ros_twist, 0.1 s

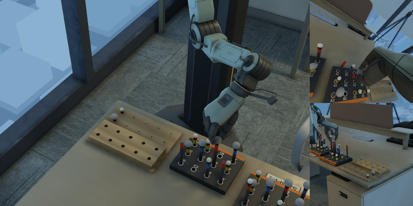R 379 487 165, 7 -1 -100, 99 -14 7, 8, tips 19 37 149, 21 73 150, 8 54 76, -13 52 67. Camera 1146 1079 1204, -47 -56 -68, -76 64 0

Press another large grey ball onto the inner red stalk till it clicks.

twist: {linear: {x: 0.002, y: -0.004, z: -0.021}, angular: {x: 0.03, y: 0.03, z: 0.04}}
gripper: {position: 0.000}
thumb: {thumb_x: 0.000, thumb_y: 0.000, thumb_z: 0.000}
index: {index_x: 0.000, index_y: 0.000, index_z: 0.000}
middle: {middle_x: 0.000, middle_y: 0.000, middle_z: 0.000}
ring: {ring_x: 0.000, ring_y: 0.000, ring_z: 0.000}
